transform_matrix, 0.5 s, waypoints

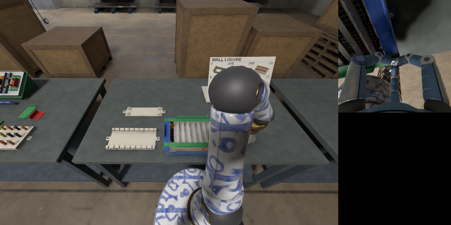R 334 -202 924, 1 0 -100, -71 -71 0, 10, tips 0 -15 132, 10 6 132, -11 6 132. Base. Head 0 49. Camera 18 151 1544, 66 0 -75, 0 -100 0
matrix: 0.707 -0.707 0.006 0.334 -0.707 -0.707 0.001 -0.202 0.004 -0.005 -1.000 0.924; gripper: 0.010; thumb: 0.000 -0.015 0.132; index: 0.010 0.006 0.132; middle: -0.011 0.006 0.132
base: 0.000 0.000 0.000
head: 0.002 0.851

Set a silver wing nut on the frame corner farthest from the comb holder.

matrix: 0.707 -0.707 0.006 0.336 -0.707 -0.707 0.001 -0.201 0.004 -0.005 -1.000 0.926; gripper: 0.015; thumb: 0.000 -0.018 0.132; index: 0.012 0.008 0.132; middle: -0.013 0.007 0.131
